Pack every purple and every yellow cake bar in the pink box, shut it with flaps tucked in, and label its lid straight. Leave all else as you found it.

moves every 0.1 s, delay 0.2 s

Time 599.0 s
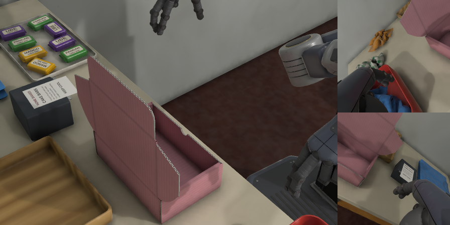C543 R503665503500600500415500447096t515488623i523606624m506606625r490540566l479539559e523653585 L563670389500600500585500553096t515512623i523394624m506394625r490460566l478461560e569661461

L503499500 B527470525
B518481517
hold
hold
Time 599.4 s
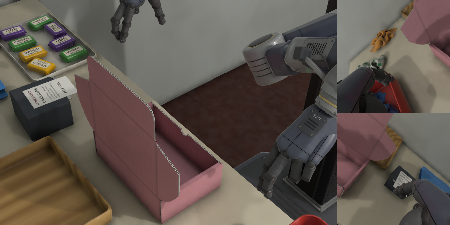C543 R485666500501600500419501441096t515488623i523606624m506606625r490540566l479539559e500653582 L554670390501600500581500559096t515512623i523394624m506394625r490460566l478461560e555661461

hold
hold
hold
hold
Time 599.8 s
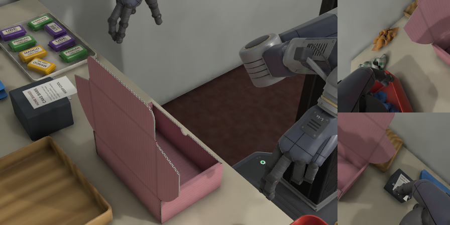C543 R487664498500600500420500441096t515488623i523606624m506606625r490540566l479539559e500653582 L556670390500600500580500559096t515512623i523394624m506394625r490460566l478461560e556661461

hold
hold
R502499501t500501500i500498501m500499500
R495502506t500509501i500488501m500491500
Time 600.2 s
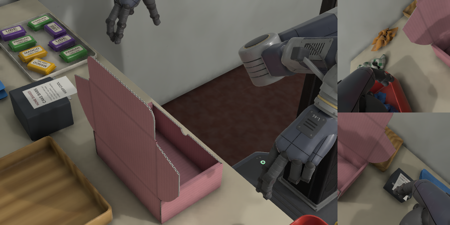C543 R485665499500600500419500441096t515488623i523606624m506606625r490540566l479539559e500653582 L554670390500600500581500559096t515512623i523394624m506394625r490460566l478461560e556661461

R486505513t500512501i500486501m500488500
R476508522t500513501m500488500
R470510529500499500500t500504501i500502500m500499500
R467512533t500514501i500496501m500495500r500500498l500500498e527510523
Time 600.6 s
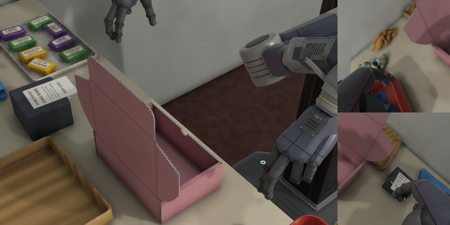C543 R479667504500600500419500441079t515499624i523592626m506595625r490540566l479539559e506656587 L555670390500600500581500559096t515512623i523394624m506394625r490460566l478461560e556661461

R466512533t500501500i501498500m500497500r500500499l500499500e524507519
R466512532500499501500t500500499i501498499r500500501l500500501e520507514
R466512532t500502500i500500499m500496500r500500501l500500501e516506510
R466512533t500498500m501500500e512504507
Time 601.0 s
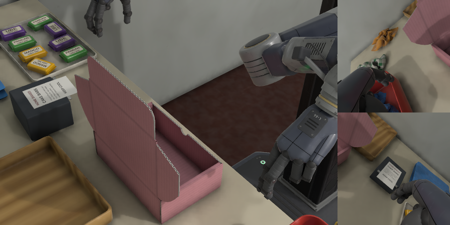C543 R465673519501600500420500439071t515505625i524590626m506591625r490540566l479539559e517660595 L555670390500600500581500559096t515512623i523394624m506394625r490460566l478461560e556661461

R466512533500499501500t500498500e508502505
R466512532m500501500e504500503
R466511532e500498501
R466511532e497496500
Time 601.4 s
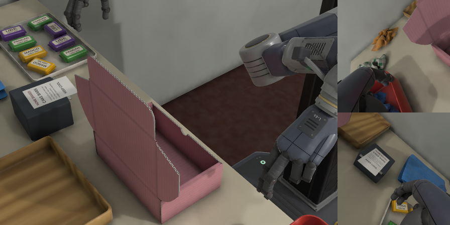C543 R451678532500600500421500438072t515504625i523590625m507591625r490540566l479539560e521661598 L555670390500600500581500559096t515512623i523394624m506394625r490460566l478461560e556661461

R466511532500499500500
R466511532 L501500500
R469511530501499501500
R477511523
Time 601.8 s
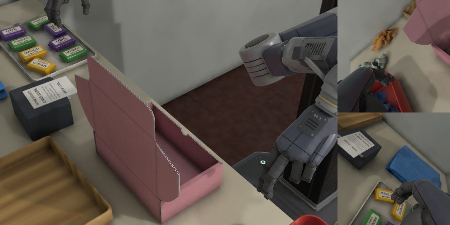C543 R434684548501600499422500438073t515503625i523590625m506591625r490540566l479539560e518659597 L555670390500600500581500559096t515512623i523394624m506394625r490460566l478461560e556661461

R486510515
R494506507
hold
hold
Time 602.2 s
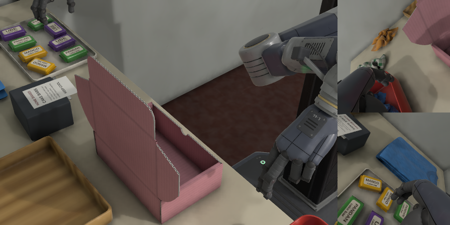C543 R426689556500600500422500437073t515503625i523590625m506591625r490540566l479539560e516658596 L555670390500600500581500559096t515512623i523394624m506394625r490460566l478461560e556661461

hold
R501499500
hold
R501503500i500501500m500501500
R502511500e502503500
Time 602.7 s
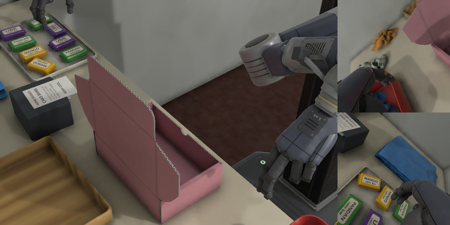C543 R426689556500600500422500437073t515503625i523590625m506591625r490540566l479539560e516658596 L555670390500600500581500559096t515512623i523394624m506394625r490460566l478461560e556661461

R503523500e505508498
R503533500e507515495
R503536500e507516493
R502530500e505513494
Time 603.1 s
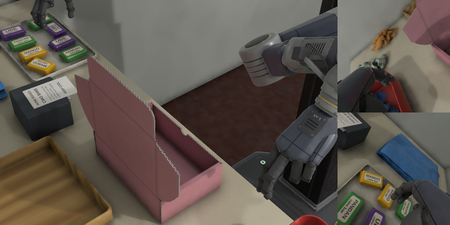C543 R427696556500600500422500437073t515503625i523591625m506591625r490540566l479539560e518662595 L555670390500600500581500559096t515512623i523394624m506394625r490460566l478461560e556661461

R501523500e503509495
R502518499
R501511499
hold
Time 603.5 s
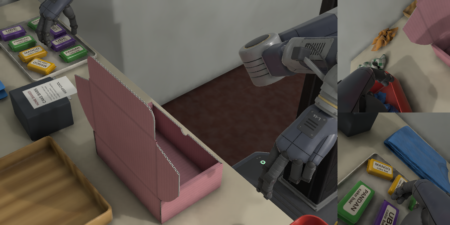C543 R427710556500600500422500437073t515503625i523591625m506591625r490540566l479539560e520667593 L555670390500600500581500559096t515512623i523394624m506394625r490460566l478461560e556661461

hold
R502499500
Rt500507500i500494500m500492500
Rt500509500m500490500
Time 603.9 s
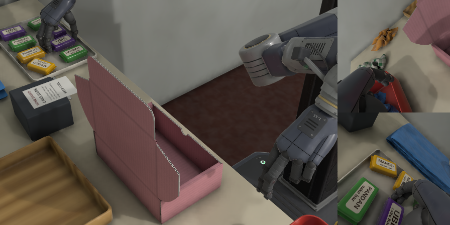C543 R427711556500600500422500437073t515503625i523591625m506591625r490540566l479539560e520667592 L555670390500600500581500559096t515512623i523394624m506394625r490460566l478461560e556661461

Rt500503500i500494500m500495500
Rt500499500i500499500m500500499
Rt500504500i500498500m500498499r500500499l500500499
Rt501510499i500496500m500496499r500500497l500500497
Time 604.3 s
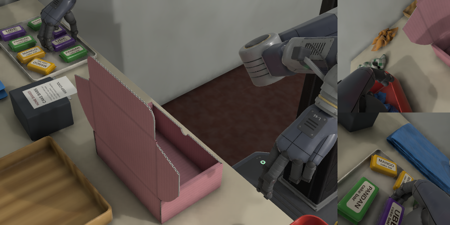C543 R427711556500600500422500437066t515505625i523586625m506586625r490540566l479539560e520667592 L555670390500600500581500559096t515512623i523394624m506394625r490460566l478461560e556661461

Rt501513500i500495500m500495500l501500497
Rt500511500r500500497
Rt500512500i500493500m500492500r500500497l501501498
Rl501501498
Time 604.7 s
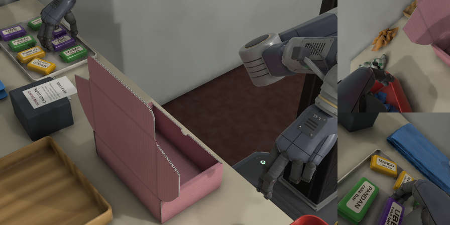C543 R427711556500600500422500437064t515507625i524586625m506586625r490540563l479539557e520667592 L555670390500600500581500559096t515512623i523394624m506394625r490460566l478461560e556661461

Rr500500497l500500498
Rm500493499r500500497l500500498
hold
Rr500501497l500501498
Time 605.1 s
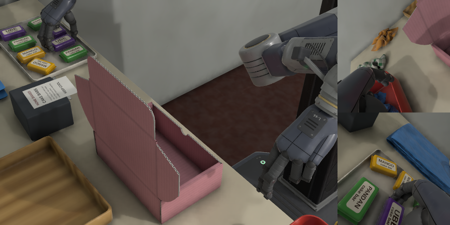C543 R427711556500600500422500437063t515507625i524586625m507585626r490540560l479540554e520667592 L555670390500600500581500559096t515512623i523394624m506394625r490460566l478461560e556661461

hold
R502498500
R502497500i499494500r500501499l500501499
R502498500
hold
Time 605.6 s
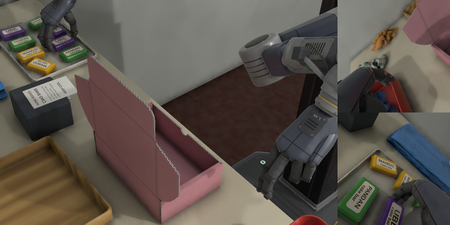C543 R427711556500600500422500437063t515507625i524585625m507585626r490541557l478541552e520667592 L555670390500600500581500559096t515512623i523394624m506394625r490460566l478461560e556661461

Rr499501499
R501497500
R501487500
R503476498
R508465490
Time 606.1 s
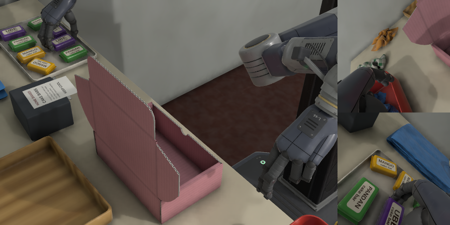C543 R427709556500600500422500437063t515507625i524586625m507585625r490542556l478542551e520667593 L555670390500600500581500559096t515512623i523394624m506394625r490460566l478461560e556661461

R514459479e497488507
R521463469e498491505
R526471463e498496501
R528477458e496499498
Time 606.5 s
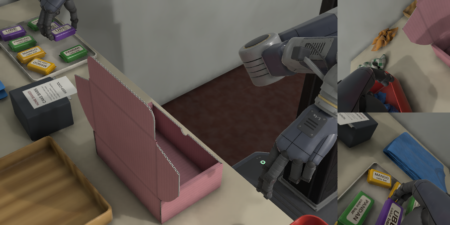C543 R431695550499600500422500437063t515507625i523586625m507585625r490542556l478542551e519663595 L555670390500600500581500559096t515512623i523394624m506394625r490460566l478461560e556661461

R528480456500501500500e493499495
R529483456e490499493
R529485456e488498491
R529486455e485498488
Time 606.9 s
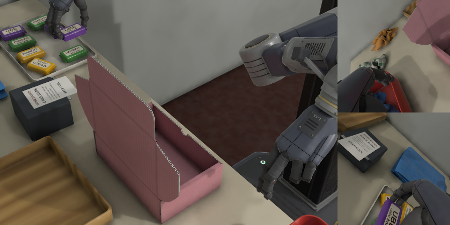C543 R444685529499600501422500438063t515507625i523586625m507585625r490542556l478542551e517662594 L555670390500600500581500559096t515512623i523394624m506394625r490460566l478461560e556661461

R530488455e482497484
R530490455e481497481
R530491455499501500500e480496479
R530493454
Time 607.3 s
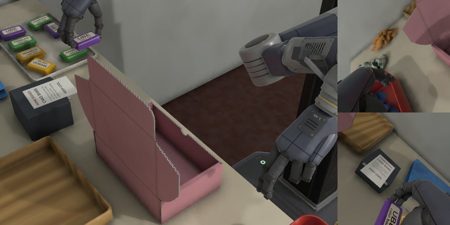C543 R454680511499600501422500438063t515507625i523586625m507585625r490542556l478542551e510661587 L555670390500600500581500559096t515512623i523394624m506394625r490460566l478461560e556661461

R530495454
R530496454
R530497454500501500500e477492461
R531499454e479491458
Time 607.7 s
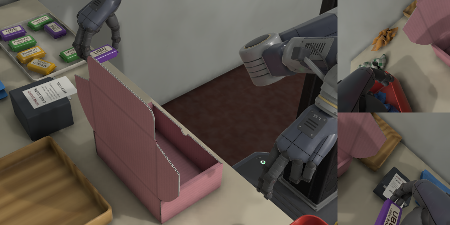C543 R467678491499600500421500439063t515507625i523586625m507585625r490542556l478542551e500660575 L555670390500600500581500559096t515512623i523394624m506394625r490460566l478461560e556661461

R530501454e484494456
R530503454e488495453
R529504454e492496451
R529506454500501500500e496497451
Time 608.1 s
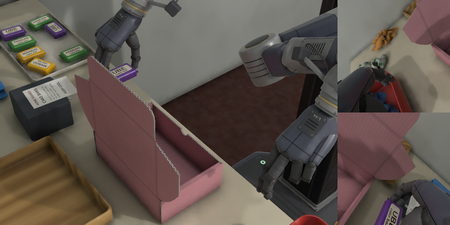C543 R480678468500600500420500440063t515507625i523586625m507585625r490542556l478542551e492657556 L555670390500600500581500559096t515512623i523394624m506394625r490460566l478461560e556661461

R529508455e500497451
R529511455e503498455
R528514456499500500500e508500456
R527519458e512502459
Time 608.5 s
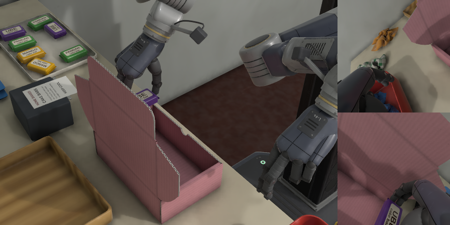C543 R492682447500600501420500440063t515507625i523586625m507585625r490542556l478542551e491655534 L555671390500600500581500559096t515512623i523394624m506394625r490460566l478461560e556661461

R525525461e515505464
R521534467e516509472
R516540475e515512481
R510537486e512513491
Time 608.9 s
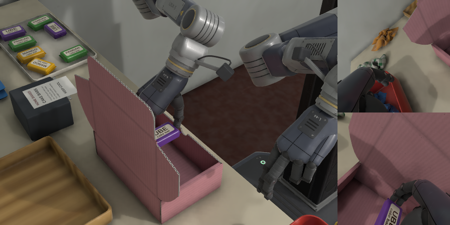C543 R502694429500600501420500440063t515507625i523586625m507585625r490542556l478542551e497657518 L555671390500600500581500559096t515512623i523394624m506394625r490460566l478461560e556661461

R504531495e508512499
R501525500
R500520501
R500511502t501513499m499494499r500501500
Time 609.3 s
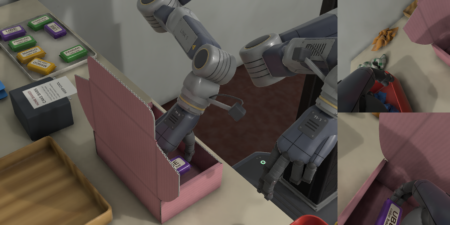C543 R505708425500600500420500440063t515507625i523586625m507585625r490542556l478542551e501662516 L555671390500600500581500559096t515512623i523394624m506394625r490460566l478461560e556661461

Rt501510500i500495500m499495500
Rt500504500i500499500m500499500
Rt500499500i500501500m500501500r500499500
Rt500498500i500502500m501502500
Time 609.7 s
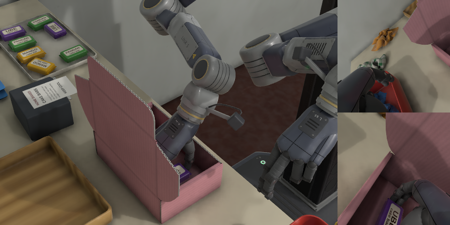C543 R505710425499600500420499440064t515507624i523585625m506585625r490543556l478542551e502664517 L555670390500600500581500559096t515512623i523394624m506394625r490460566l478461560e556661461

R501501501t500497500i500504500m500503500
Rt500497500i500504500m500504500
R501499501i500504500m500504500
Rt500499500i500502500r500498503l500500503
